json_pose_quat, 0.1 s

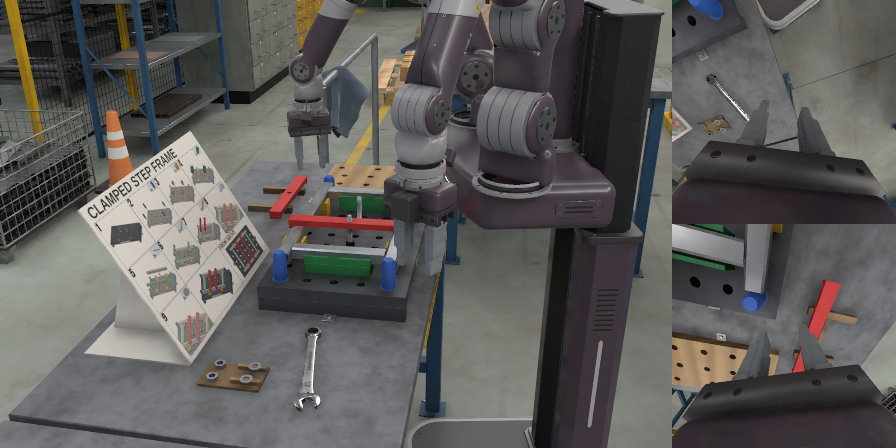R 427 -278 102, 0 0 -100, 98 20 0, 42. L 230 378 173, 0 -1 -100, -75 66 0, 41. Base. Camera 316 1304 643, 3 -91 -40, -100 -2 -3
{"right": {"position": [0.427, -0.278, 0.102], "rotation": [0.002, -0.633, -0.774, -0.001], "gripper": 0.042}, "left": {"position": [0.230, 0.378, 0.173], "rotation": [0.003, 0.409, -0.912, 0.003], "gripper": 0.041}, "base": [0.000, 0.000, 0.000]}

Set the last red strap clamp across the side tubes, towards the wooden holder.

{"right": {"position": [0.452, -0.305, 0.076], "rotation": [-0.002, -0.695, -0.719, 0.000]}, "left": {"rotation": [0.004, 0.409, -0.912, 0.003]}}
